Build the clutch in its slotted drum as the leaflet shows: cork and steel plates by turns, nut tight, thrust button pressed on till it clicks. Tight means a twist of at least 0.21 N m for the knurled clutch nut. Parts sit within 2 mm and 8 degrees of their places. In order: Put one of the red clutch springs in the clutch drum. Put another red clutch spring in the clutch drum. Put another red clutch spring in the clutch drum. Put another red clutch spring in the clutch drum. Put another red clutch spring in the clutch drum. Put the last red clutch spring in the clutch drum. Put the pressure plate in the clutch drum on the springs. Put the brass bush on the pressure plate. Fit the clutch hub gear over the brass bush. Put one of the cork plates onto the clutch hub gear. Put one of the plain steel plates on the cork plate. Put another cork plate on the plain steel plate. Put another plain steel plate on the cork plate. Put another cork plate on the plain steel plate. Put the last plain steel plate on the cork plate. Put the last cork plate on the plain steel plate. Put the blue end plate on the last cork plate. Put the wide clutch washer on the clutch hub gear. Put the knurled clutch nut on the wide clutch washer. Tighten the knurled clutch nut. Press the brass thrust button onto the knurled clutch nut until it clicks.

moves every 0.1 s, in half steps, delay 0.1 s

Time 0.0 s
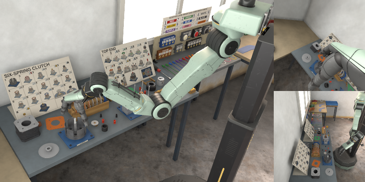C535 R445713499500600500416500555115t519487648i527625649m505626650r484626645e540703514

hold
B503500500
B512500500
B524500500
B534500500
B543500501
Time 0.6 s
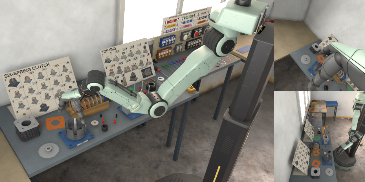C535 R438713504500600500416500555115t519487648i527625649m505626650r484626645e532703519

B550500501
B554500501
B555500501
B554500501
B550500500
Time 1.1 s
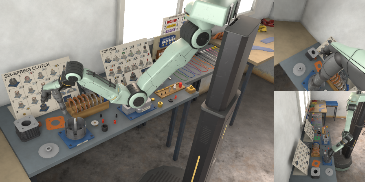C535 R413713520500600500416500555115t519487648i527625649m505626650r484626645e507703535

B544500500
B535500500
B525500500
B513500500
hold
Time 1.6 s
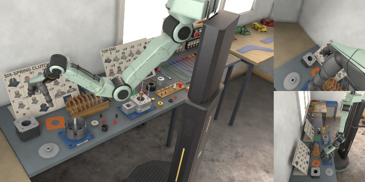C535 R398714529500600500416501555115t519487648i527625649m505626650r484626645e493703544

hold
hold
hold
hold
hold
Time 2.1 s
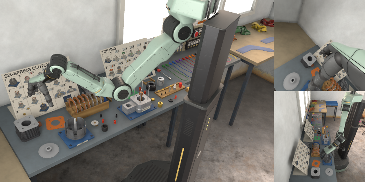C535 R399713529500600500416500555115t519487648i527625649m505626650r484626645e493703544

hold
hold
Rm500499500
Ri497500500m500482500r500490501
Ri495500500m500452485r500456495
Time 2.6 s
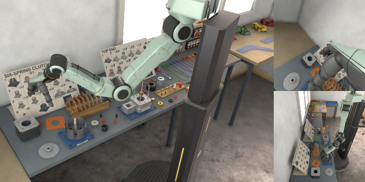C535 R399713529500600500416500555115t519487648i527625649m505622650r484624646e493703544

Ri493500499m502435458r502426464
Rm503448444r503436441
Rm503475456r503467445
Rr501495468
Rm500498493r500500489
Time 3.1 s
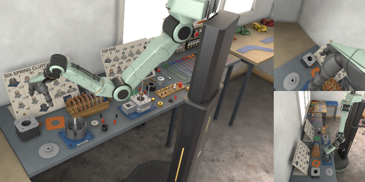C535 R399713529500600500416500555081t519487647i520621650m508553593r487548588e493703544

Rr500500495
R500496500
R500484500e500484500
R500468500e502468500
R500456500e500458500
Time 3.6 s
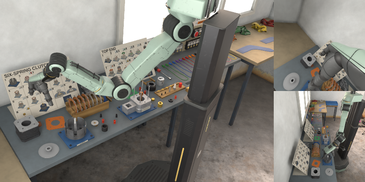C535 R399709529500600500416500555080t520487647i520621650m508552590r487548580e493699544

R502448500e496456498
R502454500e498458498
R500460500e500460500
R500460502e500460500
R500458502e500460500
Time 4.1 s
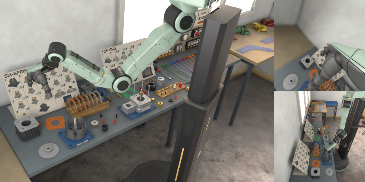C535 R399697529500600500416500555080t520487647i520621650m508552590r487548580e492687544

R500460500e500460500
R500466500e502462500
R500478500e504468502
hold
hold
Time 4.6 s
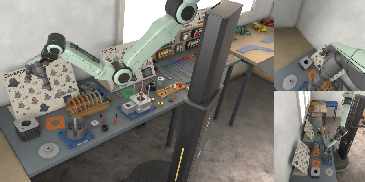C535 R399689529500600500416500555080t520487647i520621650m508552590r487548580e493678544

R500500500
hold
hold
R512506519t500502501i500498500
R521516540500498500500t500506501i500495500
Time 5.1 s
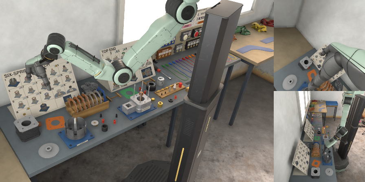C535 R400690530500600500416500555079t520487648i520619650m508552590r487548580e494680545

R531528562t500509501i500493500
R538534577500498500500t500511501i499495499
R543538583502498498500t500509500
R545538585502498498500t500506499i500495499
R545540587502498500500t500505498i500493499
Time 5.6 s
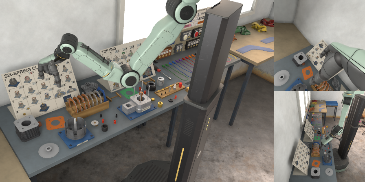C535 R409698548500600500415500553061t520501650i519610650m508552590r487548580e503689554

R545540587502498500500t500507500i500490500
R545540587502498498500t500509500i500490500
R547540586502498498500t500511500i500489500
R549538584502498498500t500511500i500489500
R551538580502496500500t500511500i500489500
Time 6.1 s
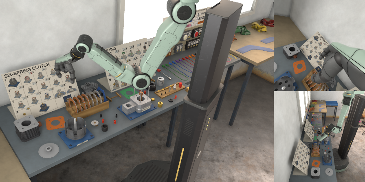C535 R423710575501600502414500551039t520514649i519593650m508552590r487548580e523700569

R554538578t500511500i501489500
R558538578502498498500t500510500i500494500
R560538577502498498500t500510500i500494500
R562540575t500505500i500498500
R564538573502498500500t500505499i501490498m500500499r500500498
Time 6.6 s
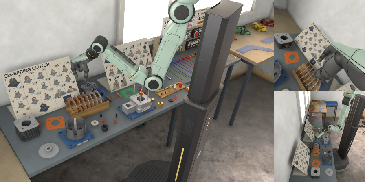C535 R440721597501600502412500548019t520528649i520582650m508552589r487548580e542706574

R564536573t500499500i500498500m500501500r500501500
R566536573502498500500t500502500i500499500
R566538573502498498500t500504499i500497499r500501500
R566538571502498498500t501516497i502486496m500500497r500500497
R568538571502498500500t500501500i500501500m500500501r500499500
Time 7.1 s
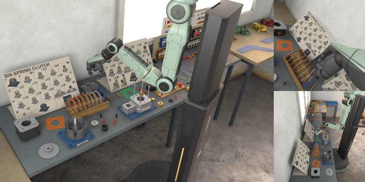C535 R458732617502600503411500546010t520534647i521574648m508553589r486549579e558707572

R570536569502498500500t500502500i500500501m500499500r500499500
R572536566t499494502i498509503m500500502r500500502
R574536566504498498500i499504501
R573536564
R575534560502498500500t500499500
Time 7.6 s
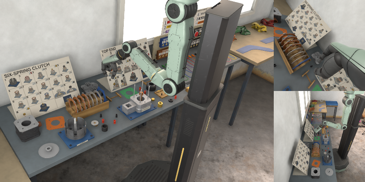C535 R478742636502600504410500544013t519533649i520579650m508553590r486549580e564706565

R579534560502498500500
R581534560502498498500
R579534558
R579534558502498498500
R579534558
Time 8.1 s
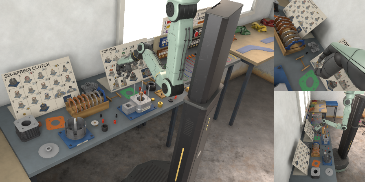C535 R501751652501600505409499542014t519533649i520579650m508553590r486549580e561706563

R579534558502498496500
R581534560
R581534560502498498500
R575536556
R555548540
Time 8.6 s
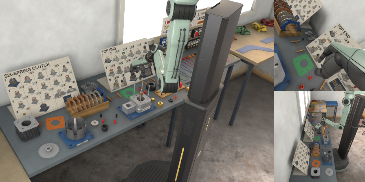C535 R521760667501600506408499540014t519533649i520579650m508553590r486549580e558707570

R532560523502500496500
R513558509
R502546500
R498524498
R498506500
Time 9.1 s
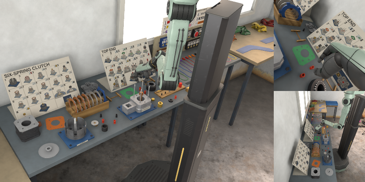C535 R528774672503600506408500540014t519533649i520579650m508553590r486549580e558707576

hold
hold
R498514502
R498528502t501504499i501496499m500500499r500500499
R498534502t500501500i500499500m500499500r500499500
R500534502t500501500i500499500m500499500
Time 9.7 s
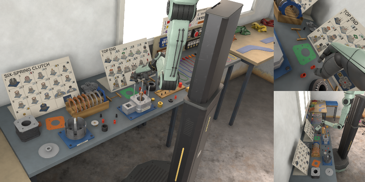C535 R527778672503600506408500540011t520534648i521577650m508553589r486549580e558707577

R500530500t500504499i500497499m500500499r500500499
R500524498t501509498i501492498m500500496r500500496
R500514498t500500501i500500501m500501500r500501500
R500504500t500498501i500502501r500500501
Rt500501500i500499500m500500501r500500501
